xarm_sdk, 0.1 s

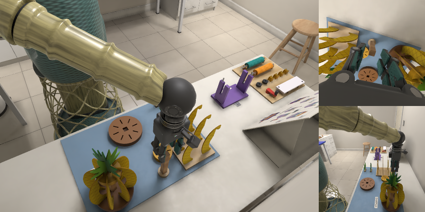R 762 220 173, 0 -1 -100, 18 -98 1, 44. Camera 1047 52 760, -59 27 -76, 36 93 5
arm.set_servo_cartesian([761.6, 220.0, 173.3, 179.6, 0.2, 10.2])
arm.set_gripper_position(330)

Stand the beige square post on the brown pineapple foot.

arm.set_servo_cartesian([761.8, 220.1, 141.8, 179.6, 0.3, 10.7])
